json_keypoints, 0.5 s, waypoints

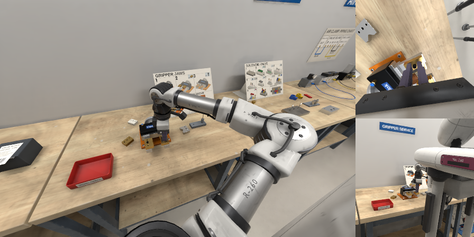R 635 -129 970, 0 0 -100, -95 32 0, 14. Base. Camera 250 -34 1385, 73 -31 -61, -39 -92 0
{"arm": {"points": [635.1, -129.4, 1090.2, 650.9, -134.3, 970.1, 618.7, -123.5, 970.2]}, "base": [0.0, 0.0, 0.000]}

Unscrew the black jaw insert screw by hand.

{"arm": {"points": [634.7, -129.5, 1090.1, 637.7, -145.7, 970.0, 632.3, -112.2, 970.2]}, "base": [-0.1, 0.1, 0.000]}
